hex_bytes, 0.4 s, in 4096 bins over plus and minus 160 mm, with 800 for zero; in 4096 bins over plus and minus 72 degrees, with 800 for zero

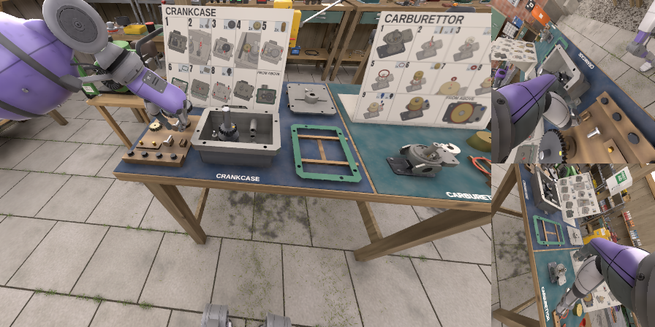R 413 110 109, 36 91 23, -54 0 84, 96, tips 15 -12 123, 21 106 124, 4 106 125, -13 107 122. L -184 273 347, -13 97 22, -98 -15 9, 7, tips 15 -31 124, 15 -61 125, 6 -44 65, -10 -39 61. Base. Camera 352, 0 77 63, 100 0 0

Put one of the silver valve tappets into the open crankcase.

800800800800800800000800800800800800800800800800800800800314790725800800800FFF800800800800800800800800800800800800800800800
